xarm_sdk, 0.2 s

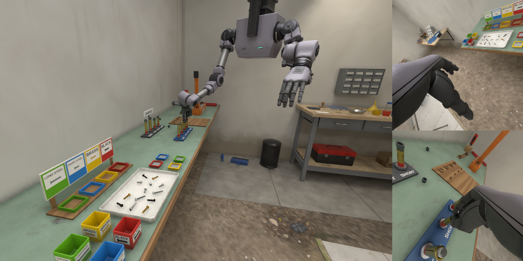R 398 -345 91, 0 -1 -100, -81 -58 0, 12, tips 15 33 125, 22 60 126, 5 60 125, -12 43 56, -28 40 51. L 592 425 353, 0 0 -100, -100 0 0, 96, tips 15 12 123, 26 -105 124, 5 -106 125, -16 -106 122, -40 -102 103. Base. Camera 1387 642 464, -72 -63 -31, -66 75 2
right.set_servo_cartesian([398.5, -344.7, 91.1, 179.7, -0.2, -54.5])
right.set_gripper_position(108)
right.move_thumb(15.2, 33.0, 124.5)
right.move_index(21.6, 60.0, 125.7)
right.move_middle(5.0, 60.3, 124.9)
right.move_ring(-11.8, 42.8, 55.8)
right.move_little(-27.6, 39.7, 51.1)
left.set_servo_cartesian([592.3, 424.7, 353.2, 180.0, 0.0, -90.0])
left.set_gripper_position(850)
left.move_thumb(15.0, 12.0, 123.1)
left.move_index(25.9, -105.4, 124.4)
left.move_middle(5.0, -106.2, 125.3)
left.move_ring(-16.1, -106.3, 121.7)
left.move_little(-39.7, -102.0, 103.2)
base.move(0.0, 0.0, 0.0)

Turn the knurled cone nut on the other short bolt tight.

right.set_servo_cartesian([399.4, -346.4, 91.1, 180.1, 0.3, -51.3])
right.set_gripper_position(112)
right.move_thumb(15.2, 33.0, 123.5)
right.move_index(21.6, 60.8, 125.6)
right.move_middle(5.0, 61.3, 124.8)
right.move_ring(-11.8, 42.8, 56.8)
right.move_little(-27.7, 39.7, 52.1)
left.set_servo_cartesian([592.3, 424.9, 353.3, 180.0, 0.0, -90.0])
base.move(-0.1, -0.1, 0.0)
